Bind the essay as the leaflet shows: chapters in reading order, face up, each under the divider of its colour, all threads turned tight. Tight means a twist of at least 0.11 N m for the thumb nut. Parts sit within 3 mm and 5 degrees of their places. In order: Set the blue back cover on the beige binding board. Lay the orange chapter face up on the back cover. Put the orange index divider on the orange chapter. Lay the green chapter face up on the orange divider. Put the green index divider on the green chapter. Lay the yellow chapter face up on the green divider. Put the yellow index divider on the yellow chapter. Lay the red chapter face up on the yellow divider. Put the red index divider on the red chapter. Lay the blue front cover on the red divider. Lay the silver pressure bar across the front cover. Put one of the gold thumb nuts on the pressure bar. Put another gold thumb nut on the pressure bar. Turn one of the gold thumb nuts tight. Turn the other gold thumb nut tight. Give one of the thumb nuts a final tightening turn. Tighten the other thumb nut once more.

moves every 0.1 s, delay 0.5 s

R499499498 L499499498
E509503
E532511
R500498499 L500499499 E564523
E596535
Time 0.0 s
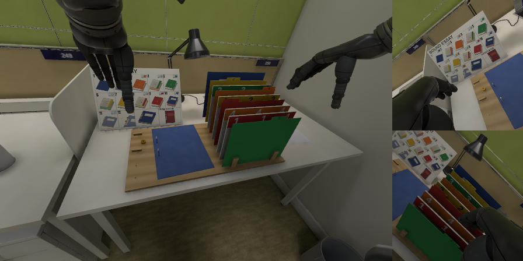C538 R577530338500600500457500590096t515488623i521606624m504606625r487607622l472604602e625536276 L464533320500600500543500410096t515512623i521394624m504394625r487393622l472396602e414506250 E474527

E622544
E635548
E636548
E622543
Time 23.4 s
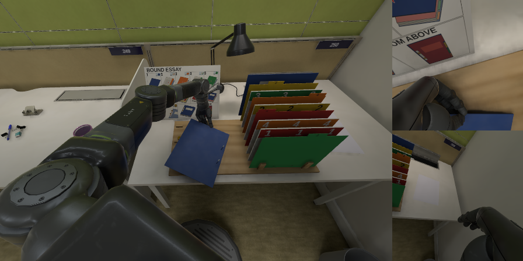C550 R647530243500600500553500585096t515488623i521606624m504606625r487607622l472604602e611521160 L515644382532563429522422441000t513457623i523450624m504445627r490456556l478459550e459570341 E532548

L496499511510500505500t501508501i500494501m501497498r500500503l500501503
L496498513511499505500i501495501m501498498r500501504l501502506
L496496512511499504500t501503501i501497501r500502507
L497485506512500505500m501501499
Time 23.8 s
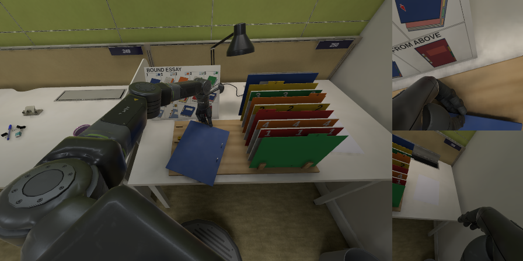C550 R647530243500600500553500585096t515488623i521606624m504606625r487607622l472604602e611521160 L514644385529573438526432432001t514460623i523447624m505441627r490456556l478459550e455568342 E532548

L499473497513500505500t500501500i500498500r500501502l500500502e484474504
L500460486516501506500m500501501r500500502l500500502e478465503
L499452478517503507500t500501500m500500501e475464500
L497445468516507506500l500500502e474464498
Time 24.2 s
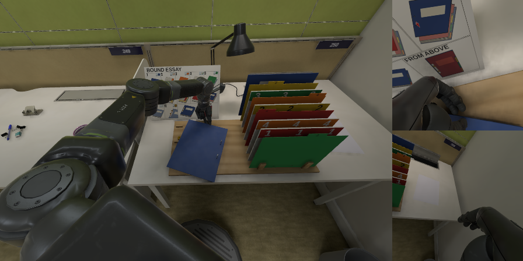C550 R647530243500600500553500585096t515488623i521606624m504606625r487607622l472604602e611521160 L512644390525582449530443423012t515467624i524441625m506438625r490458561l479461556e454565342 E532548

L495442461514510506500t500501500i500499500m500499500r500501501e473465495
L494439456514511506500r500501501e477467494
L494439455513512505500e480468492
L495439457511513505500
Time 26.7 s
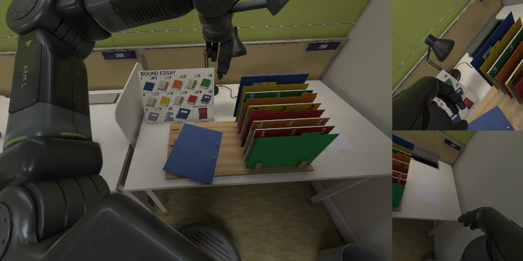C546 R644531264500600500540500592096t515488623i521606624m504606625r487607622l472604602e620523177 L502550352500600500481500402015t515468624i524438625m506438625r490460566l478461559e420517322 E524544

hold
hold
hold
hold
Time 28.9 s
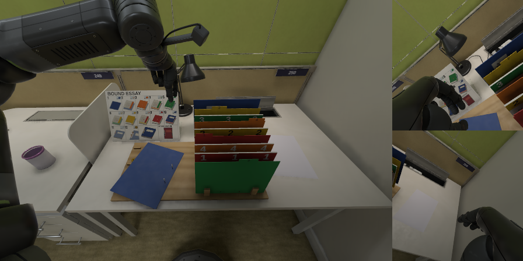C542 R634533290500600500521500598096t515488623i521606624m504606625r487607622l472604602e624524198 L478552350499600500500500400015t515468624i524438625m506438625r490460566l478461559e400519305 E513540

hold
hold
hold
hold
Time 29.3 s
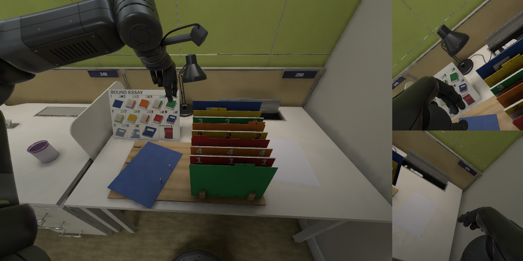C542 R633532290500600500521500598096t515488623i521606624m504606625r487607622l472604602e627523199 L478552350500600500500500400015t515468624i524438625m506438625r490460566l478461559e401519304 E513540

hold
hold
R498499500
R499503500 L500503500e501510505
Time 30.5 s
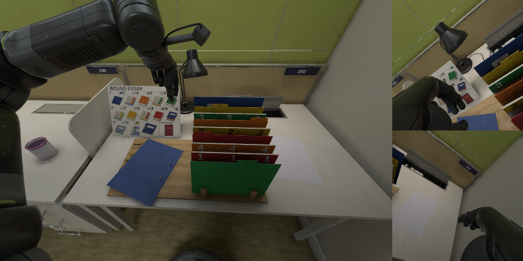C543 R634533288500600500521501598096t515488623i521606624m504606625r487607622l472604602e628525198 L479553348500600500500500400015t515468624i524438625m506438625r490460566l478461559e404526308 E513540

R498519500e503527506 L498519500e505533512
R499518500e502526506 L498519500e505532512
R499518499e502528506 L499520499e506534513
R498517498e502529506 L499518498e508535514
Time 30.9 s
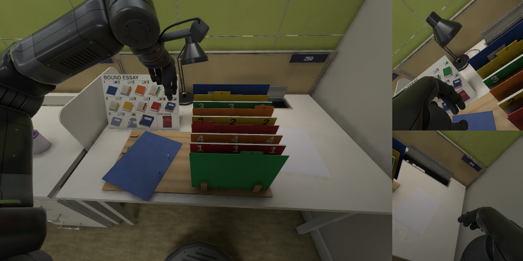C545 R633533284500600499521501598096t515488623i521606624m504606625r487607622l472604602e629528196 L478553343500600499501499400015t515468624i524438625m506438625r490460566l478461559e404533309 E513540

R498512497e501523505 L499512498e508528513
R498504497501500500500e500512502 L498503498501500500500e504513507
R498498497e500503500 Le501501501
hold
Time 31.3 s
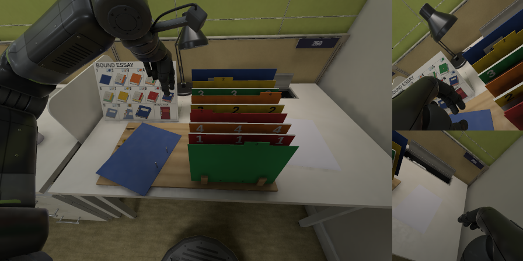C548 R632530277500600499521501598096t515488623i521606624m504606625r487607622l472604602e629527192 L476550337500600499501499400015t515468624i524438625m506438625r490460566l478461559e405534307 E513540

hold
hold
L485509498498501501500e482499490
L468518495495503502500e463500478
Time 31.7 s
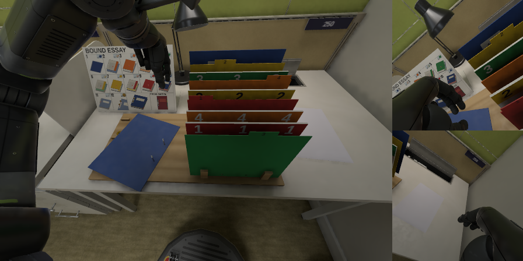C550 R631526273500600500521500598096t515488623i521606624m504606625r487607622l472604602e628528190 L475546333500600500501500400015t515468624i524438625m506438625r490460566l478461559e406535306 E513540

L453526492494504503500e450499465
L447530490493505503500e449508460
L443533489492505503500e454517458
L444534490491505504500
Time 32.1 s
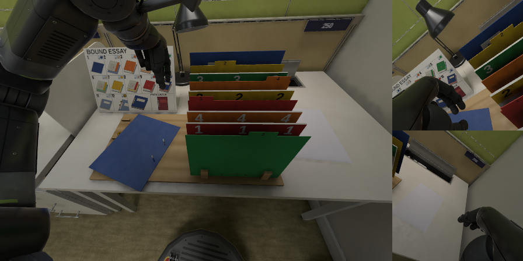C550 R631527274500600500521500598096t515488623i521606624m504606625r487607622l472604602e628528190 L471549332498600498500498400015t515468624i524438625m506438625r490460566l478461559e403535305 E513540

L443534491491505505500
L443534491491505504500
L443534490492505504500
L442534490492506504500
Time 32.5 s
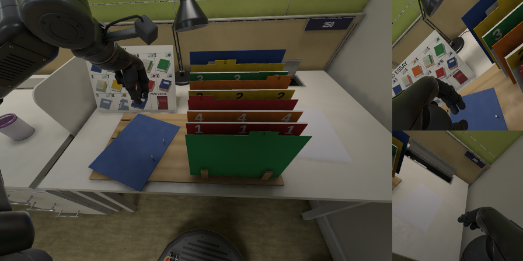C550 R631527274500600500521500598096t515488623i521606624m504606625r487607622l472604602e629528190 L449562328493599488493487401015t515468624i524438625m506438625r490460566l478461559e382539289 E513540

L444534490492506504500
L447535491493505504500
L453536492495504503500
L459538493497504502500
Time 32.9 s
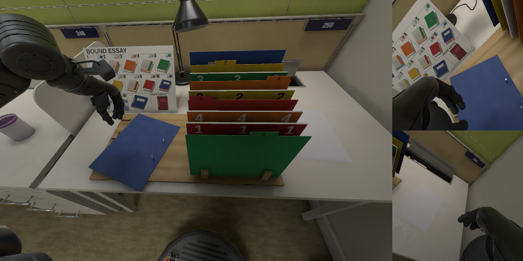C550 R631527274500600500521500598096t515488623i521606624m504606625r487607622l472604602e629528190 L424577323486596476486474404015t515468624i524438625m506438625r490460566l478461559e369547269 E513540

L468537494498504501500
L474537494499503501500
L482533496500502501500
L489529497
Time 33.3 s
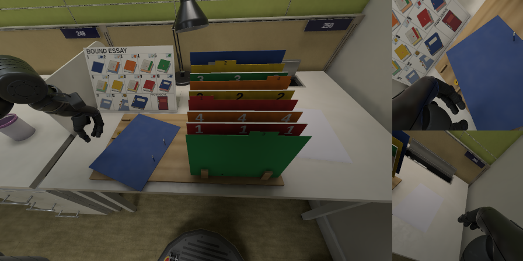C550 R631527274500600500521500598096t515488623i521606624m504606625r487607622l472604602e629528190 L405590319480593468482465408015t515468624i524438625m506438625r490460566l478461559e363549251 E513540

L497523498500501500500
L503517498
L507510498e500504502
L510505497
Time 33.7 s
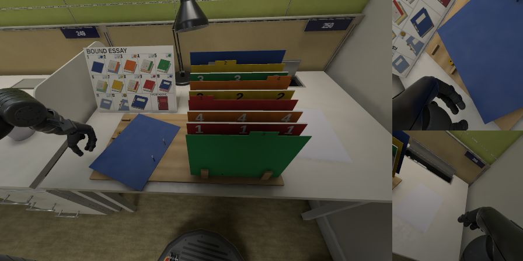C550 R631527274500600500521500598096t515488623i521606624m504606625r487607622l472604602e629528191 L392608317477592467478462410015t515468624i524438625m506438625r490460566l478461559e362548242 E513540

L511502496501499500500
L512501495
L513501496500499500500
L513501497500498500500i500499501
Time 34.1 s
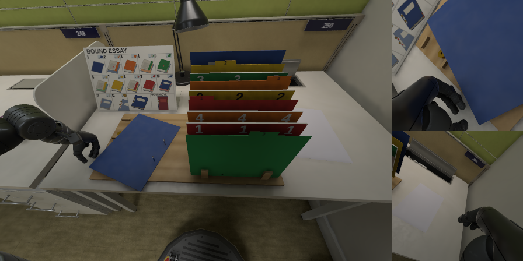C550 R631527274500600500521500598096t515488623i521606624m504606625r487607622l472604602e629528190 L394614316477592467477462410015t515468624i524438625m506438625r490460566l478461559e362548242 E513540

L513500496500498500500
L513500495500498500500
L513501495500497500500i500497501
L513501494500496500500
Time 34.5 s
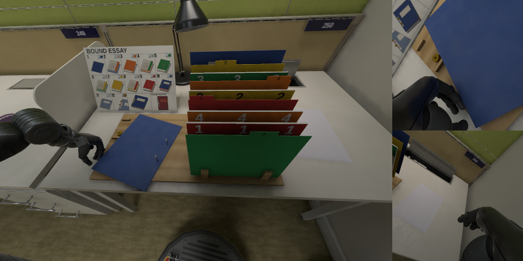C550 R631527274500600500521500598096t515488623i521606624m504606625r487607622l472604602e629528191 L398615314477592468478463410015t515468624i524439625m506438625r490460566l478461559e362548243 E513540

L513501492500497500500i501496501
L512501491501497500500
L512501490500496499500i502495501
L512501489500496500500
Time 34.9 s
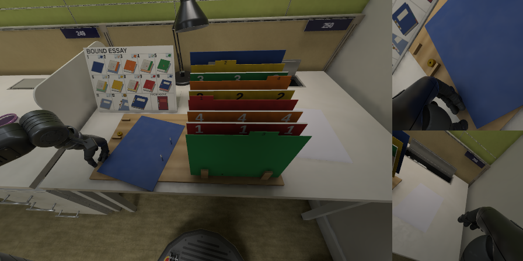C550 R631527274500600500521500598096t515488623i521606624m504606625r487607622l472604602e629528191 L404615312478592467482463409014t515468624i523440625m506438625r490460566l478461559e362548245 E513540

L511501488500497500500i501495501
L510501488500497500500
L508501488500497500500
L507500489499497500500
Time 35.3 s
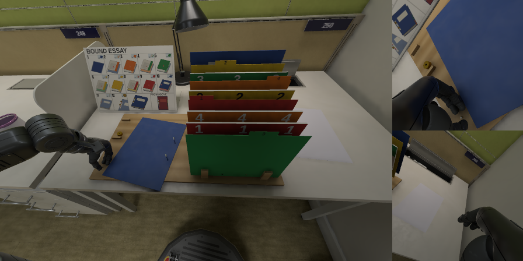C550 R631527274500600500521500598096t515488623i521606624m504606625r487607622l472604602e629528191 L410615308481593467487465407015t515468624i524439625m506438625r490460566l478461559e362548245 E513540

L504496493499498500500
L502490497
L501481501i500501500
L500475503i500503499
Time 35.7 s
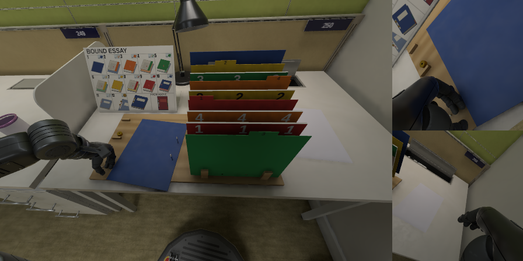C550 R631527274500600500521500598096t515488623i521606624m504606625r487607622l472604602e629528191 L413615304482593468491466406016t515468624i524437625m506438625r490460566l478461559e362548244 E513540

L500475504
L501479504
L501488503
hold
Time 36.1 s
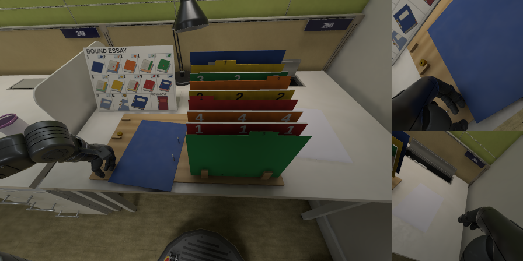C550 R631527274500600500521500598096t515488623i521606624m504606625r487607622l472604602e629528190 L415610302483593467493465407017t515468624i524435626m506438625r490460566l478461559e362548244 E513540

hold
hold
hold
hold
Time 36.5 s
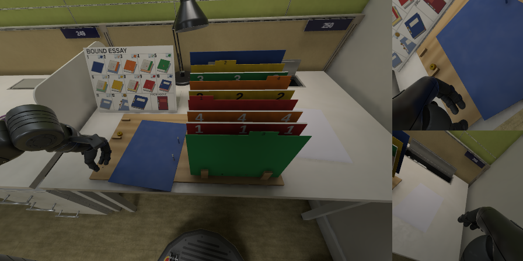C550 R631527274500600500521500598096t515488623i521606624m504606625r487607622l472604602e629528190 L415602303483593467493465407016t515468624i524437625m506438625r490460566l478461559e362548245 E513540

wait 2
L499487501
L499474502502499500500
L506464505506497500500
L517457507510495500500
L532447511515492500500
L543440514519490500500
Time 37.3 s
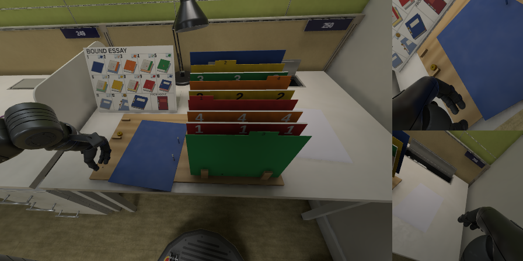C550 R631527274500600500521500598096t515488623i521606624m504606625r487607622l472604602e629528190 L415598304483593467493465406016t515468624i524437625m506438625r490460566l478461559e362548245 E513540

L548442514521490500500e526485574
L547449513521490500500e536474571
Re500500500 L546459513520490500500e540459559
L546471513520490500500e543446543
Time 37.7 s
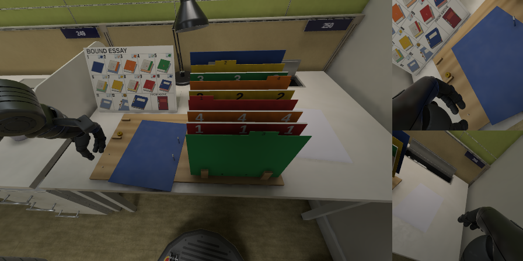C550 R631527274500600500521500598096t515488623i521606624m504606625r487607622l472604602e629528191 L424579308485597483502483401016t515468624i524437625m506438625r490460566l478461559e364548253 E513540

L546480513520490500500e548438531
L550488512520490500500e559435527
L555493511518493499500e570439522
L559492508512499498500e568443508
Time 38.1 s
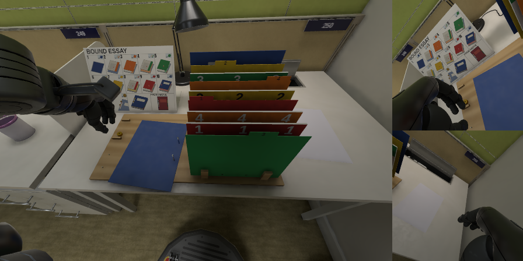C550 R631527274500600500521500598096t515488623i521606624m504606625r487607622l472604602e628528190 L442560314486599508515510402016t515468624i524437625m506438625r490460566l478461559e377538282 E513540

L562489505505505497500e561446493
L563492501497510497500e552460490
L565497498492514497500e544481499
L566500497490517496500e538498509
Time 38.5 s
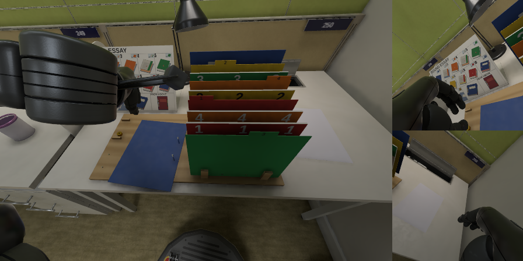C550 R631527274500600500521500598096t515488623i521606624m504606625r487607622l472604602e628528190 L464554320482593534527537411016t515468624i524437625m506438625r490460566l478461559e402511294 E513540

L565501497490517496500e537504512
L562504497491515497500e538507512
L556507496493512497500t500501500m500499500e538509511
L545509496495508498500e534509508
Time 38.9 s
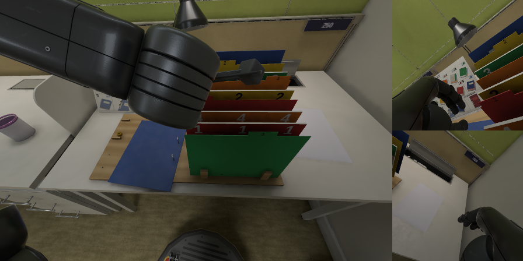C550 R631527274500600500521500598096t515488623i521606624m504606625r487607622l472604602e628528190 L495551322491594533515534407016t515468624i524437625m506438625r490460566l478461559e425494293 E513540

L532508497497505498500
L515505498
hold
hold
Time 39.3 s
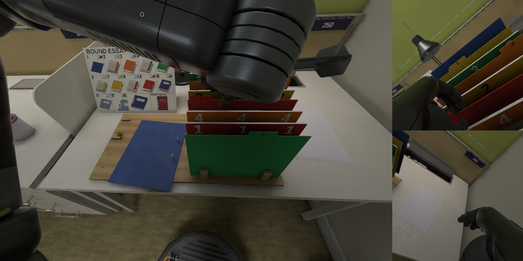C550 R631527274500600500521500598096t515488623i521606624m504606625r487607622l472604602e628528190 L521554320499597523498523403016t515469624i524437625m506437625r490460566l478461559e441496297 E513540

hold
hold
hold
L499498499
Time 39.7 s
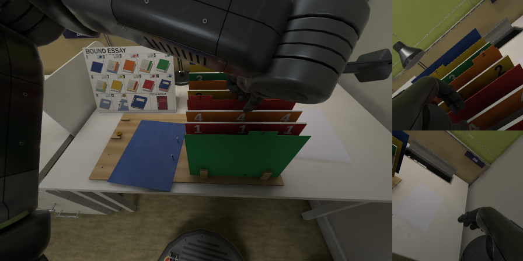C550 R630527274500600500521500598096t515488623i521606624m504606625r487607622l472604602e628527190 L527556320501598522496522402017t515469624i524437625m506437625r490460566l478461559e448498298 E513540

L498498499
hold
hold
hold
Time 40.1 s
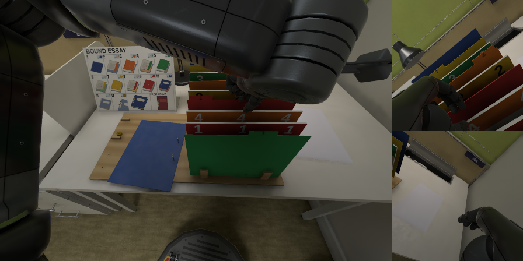C550 R631527274500600500521500598096t515488623i521606624m504606625r487607622l472604602e628527190 L527556320501598522496522402017t515469624i524437625m506437625r490460566l478461559e448498298 E513540

L499503499
L499507498t500499500i499500500
L499511498m500501500
L499512499t501500500
L498513499t501496499i500502500m500502499r500500499l501500499
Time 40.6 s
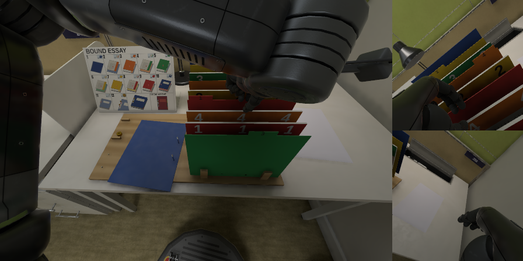C550 R631527274500600500521500598096t515488623i521606624m504606625r487607622l472604602e628527190 L527555319501598522496522402017t515469624i524437625m506437625r490460566l478461559e448498298 E513540

L498513498t500498500m500502500r500500501l501500500
L498511498t500498500i500501500m500501500r500500501
L499508498t500492498i500503499m500504499r500500499l500500499
Lt500501500i500501500m500501500r500500499l500500501
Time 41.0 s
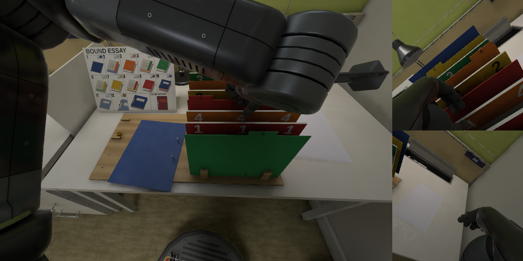C550 R631527274500600500521500598096t515488623i521606624m504606625r487607622l472604602e628527190 L527561319501598522496522402016t515469624i523437625m506438625r490460566l478461559e449499300 E513540

L499501499t500495498i500503499m500503499r500500499l500500499
Lt501490497i499506499m499505498r500500497l500500498
Lt500502501i500500501m500501500r500500501l500500501
Lt500507502i500500501m500498501l500500501
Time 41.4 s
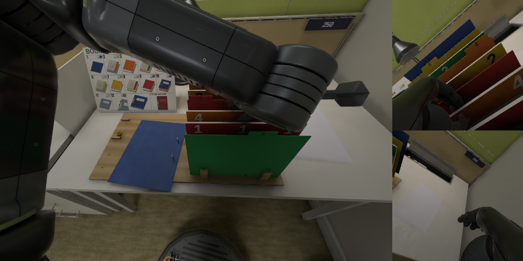C550 R631527274500600500521500598096t515488623i521606624m504606625r487607622l472604602e628527190 L527565318501598522496522402007t515463623i523440625m506441625r490460566l479461559e450501301 E513540

Lt500499500i500501500m500501500r500500501
Lt501488496i499506498m500506498r500500497l501500498
Lt502481493i499508496m500509496
Lt500503501i501500500m500499501r500500501l500500501
